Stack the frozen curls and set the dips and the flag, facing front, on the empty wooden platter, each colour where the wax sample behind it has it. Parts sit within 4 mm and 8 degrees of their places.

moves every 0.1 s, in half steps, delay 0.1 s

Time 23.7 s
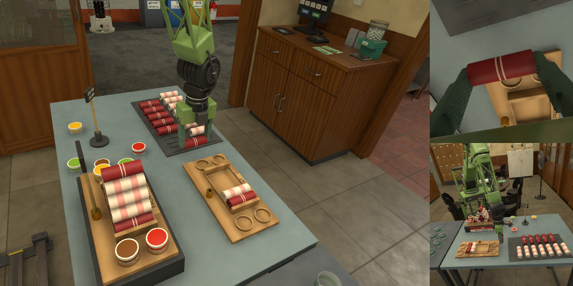C537 R495633422500600500586500551077e464467379

R568488422500502500500
R568492422
R566498423500502500500
R566502426
R557508433
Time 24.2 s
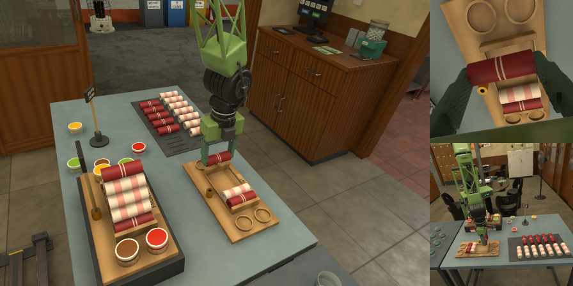C537 R514631401500600501587500549077e478463364

R546514445
R529518466
R517518483
R506510495499502498500
hold
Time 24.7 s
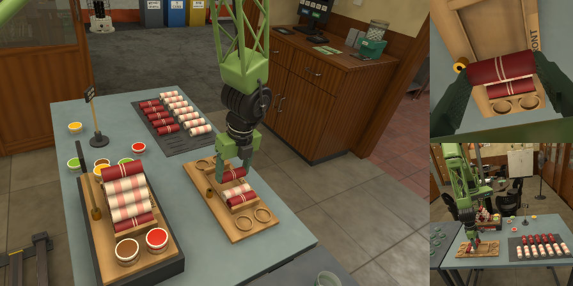C537 R523635390500600500587500549077e489466357

hold
R500500500
R500502500
R500514500
R500526500
R502534499
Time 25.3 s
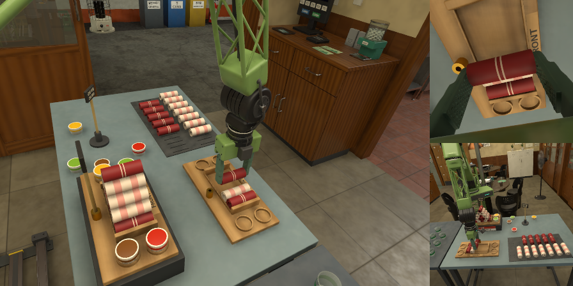C537 R523636390500600500587500549077e489467358

R500532500
R500526500
R500518500
R500512500
R500506500500500500509
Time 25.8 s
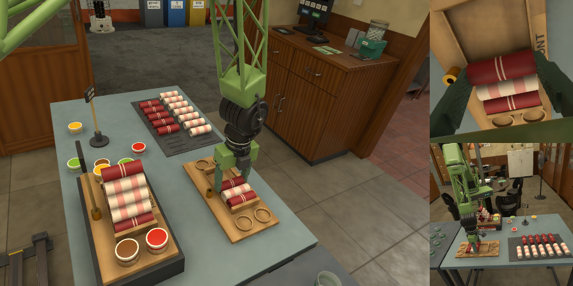C537 R523643390500600500587500549077e492472361

hold
hold
hold
R500498500
R500484500
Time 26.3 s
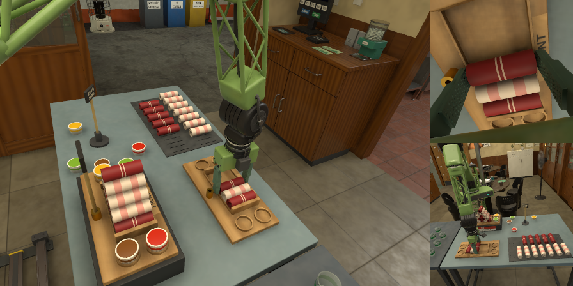C537 R523644390500600500587500549086e492473361

R500468503500500500507
R493452513
R487446531
R478454562
R470470586
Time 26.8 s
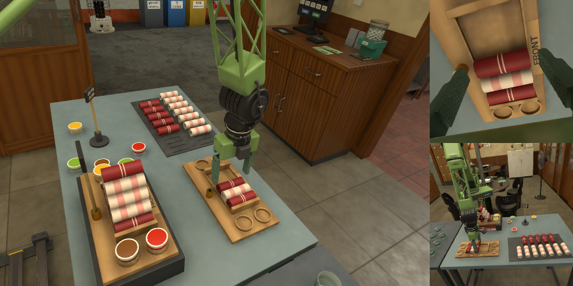C537 R521633395500600500587500548093e484465361

R464484601500498500500
R459490602
R461496604500498500500
R462500606501496502500
R463504604
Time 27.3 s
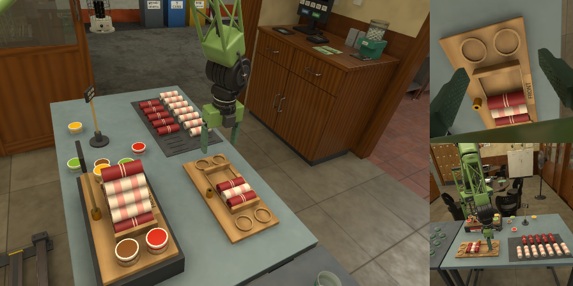C537 R511630423500600500587500550093e472469375

R462508603500498500500
R461516604500498500500
R462520603
R468522590502498499500
R471526575
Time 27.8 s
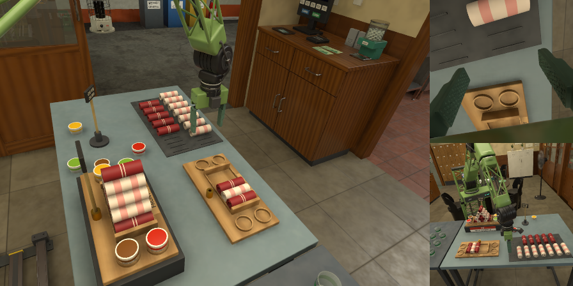C537 R501632449500600499586501552093e465478388

R481524549
R491518528
R496510511
hold
hold
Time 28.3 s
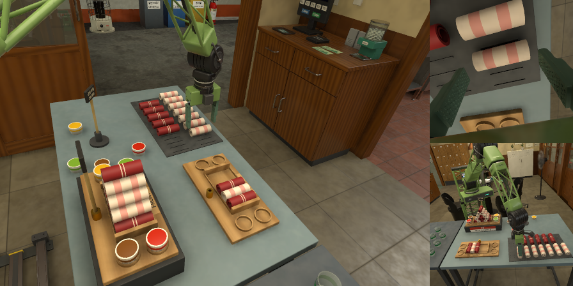C537 R497638461500600500585500552093e461487395

hold
R500516500
R500530500
R501536502
R500530500
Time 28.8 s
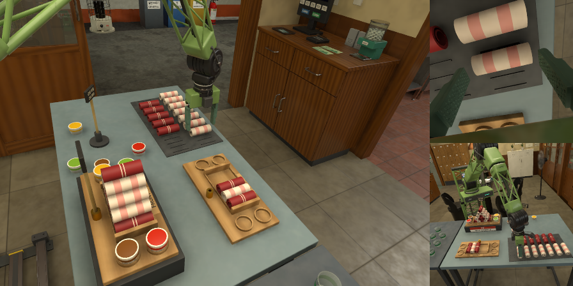C537 R497642461500600500585500552093e462490397

R500522500
R500514500
hold
hold
R500500500500500500482
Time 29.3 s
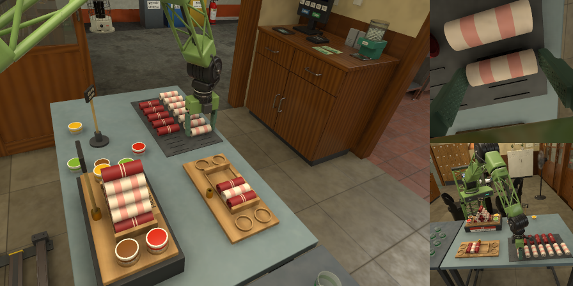C537 R497646461500600500585500552093e462492398

hold
hold
hold
R502498499
R503486495
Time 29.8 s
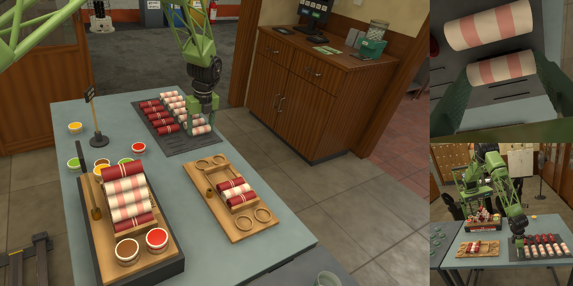C537 R497646461500600500585500552077e462492398

R506474485
R513462459
R523460433
R530460414500502500500
R534466405
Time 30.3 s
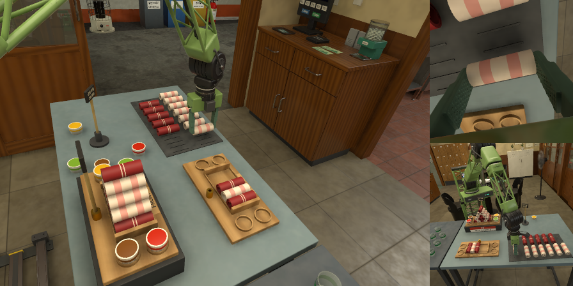C537 R500639452500600500585499552077e464484391

R536472401498502501500
R535478400498502501500
R533484398498504501500
R536486399
R536492399500502500500
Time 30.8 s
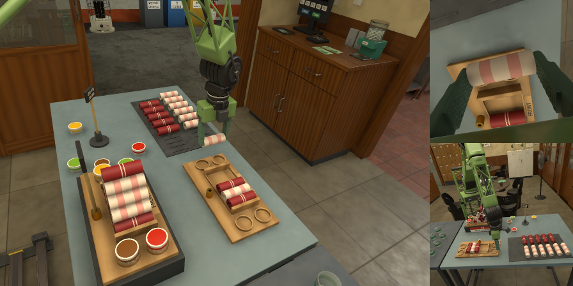C537 R509632425500600500587500550077e473470376

R535496400
R531504411
R526512427
R518518452
R508518475
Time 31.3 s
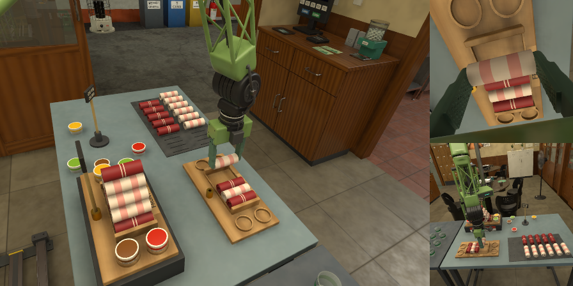C537 R518632400500600501587500549077e483465362

R502512490
hold
hold
hold
hold
hold
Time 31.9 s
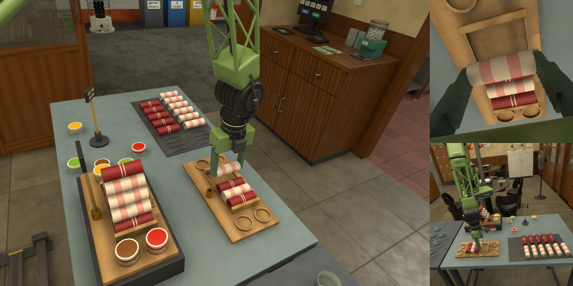C537 R519635397500600500587500549077e485466361

R500512500
R500526500
R501534502
R501532502
R500526500
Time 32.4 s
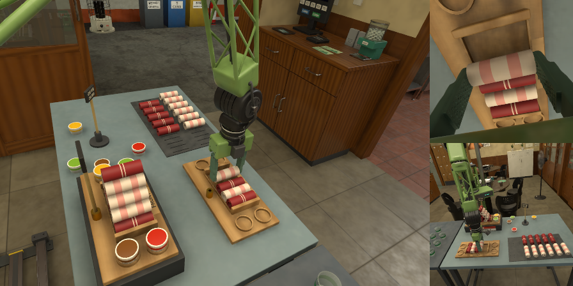C537 R519640397500600500587500549077e487470363

R500520500
R500510500
R500504500500502500509
hold
hold
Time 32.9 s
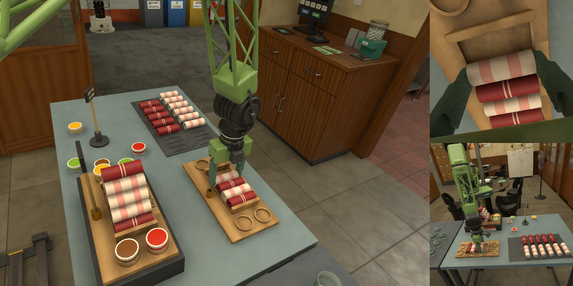C537 R519644397500600500587500548086e489474365

hold
R500498500
R500488500
R498472501
R493454508
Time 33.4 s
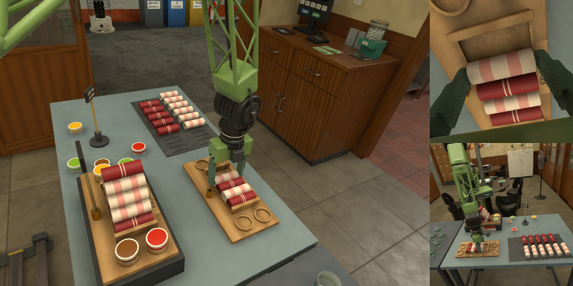C537 R519641397500600500587500548086e487471364

R484446518500500500507
R464454542
R447468561500498500500
R437482574
R435488579500498500500
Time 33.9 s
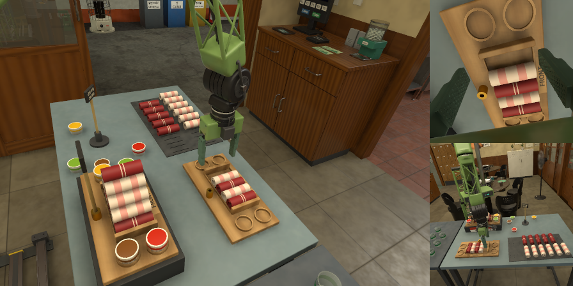C537 R510631407500600500587500549093e478464366

R432492578
R431496579500498500500
R432500578
R433504580500498500500
R433508580
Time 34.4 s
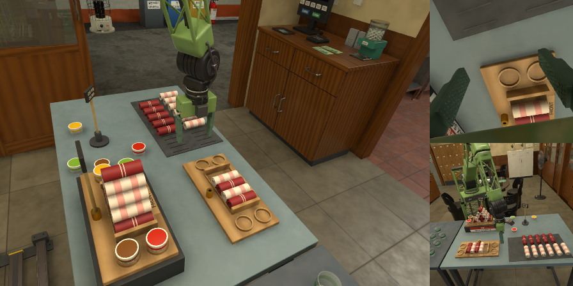C537 R490630432500600500586500551093e459467381

R432512578501498502500
R434516577501496502500
R435518576
R443522567
R454524555
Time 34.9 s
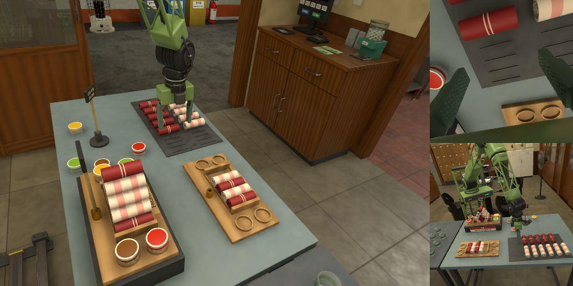C537 R472634452500600500585500552093e446474394

R471522537
R481518518
R493510508
hold
hold
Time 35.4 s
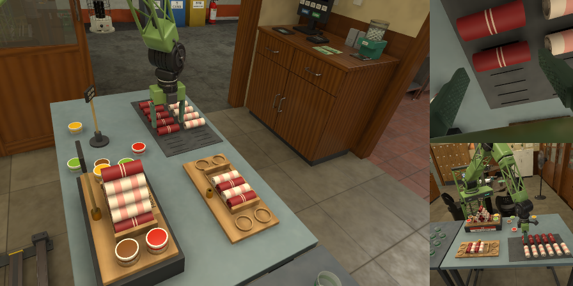C537 R467638458500600500585500552093e443478398

hold
R502514499
R500530500
R500536500
R500532500
R500522500
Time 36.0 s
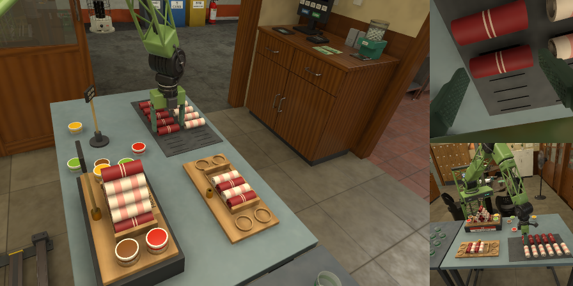C537 R467643458500600500585500552093e444482400

R500512500
R500504500
hold
R500502500500500500482
hold
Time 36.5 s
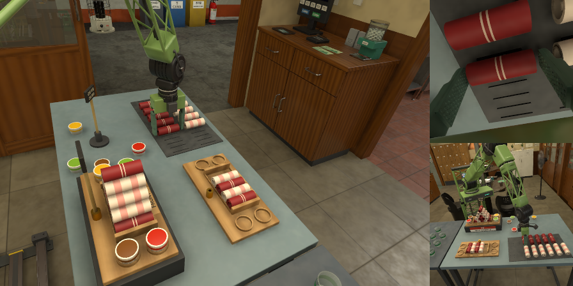C537 R467646458500600500585500552093e445484401

hold
hold
hold
hold
R503494497
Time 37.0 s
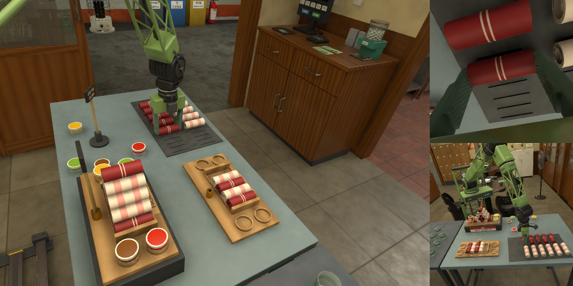C537 R467646457500600500585500552077e445484401

R505484493
R516470482
R532462464
R550460447500502500500
R558466435
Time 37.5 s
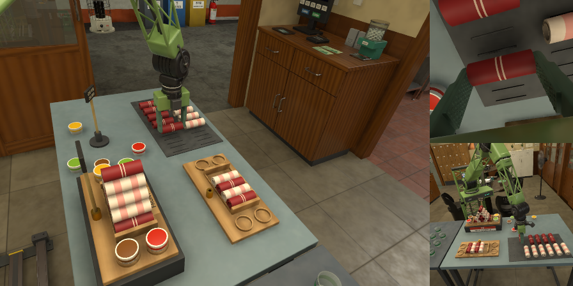C537 R473640451500600500585500552077e447479397

R564470430
R565474427500502500500
R565478427
R565482424497502500500
R568486425497502500500
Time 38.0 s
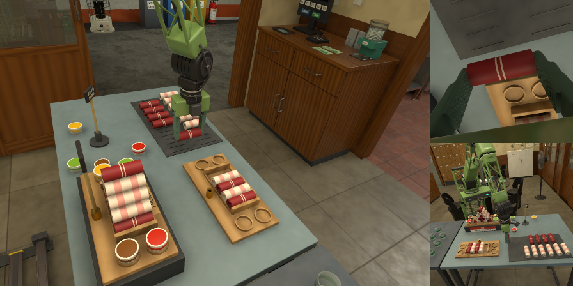C537 R492632430500600500586500551077e462468381

R566490426500502500500
R566496426500502500500
R566500426
R560504431500502500500
R551510443
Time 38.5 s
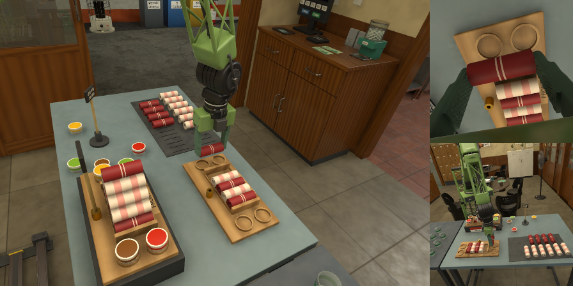C537 R508631411500600500587500549077e473465370

R538516459
R521518475
R510514490
R503506497499500498500
R502502499
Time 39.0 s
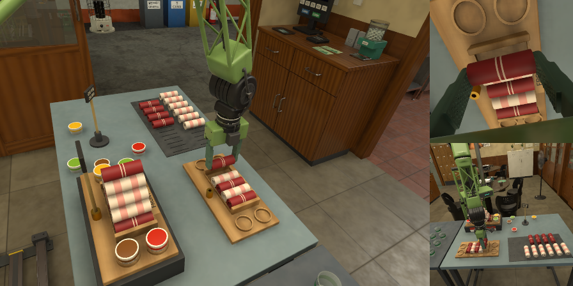C537 R515634403500600500587500549077e482467365

hold
hold
R500512500
R500526500
R500534500
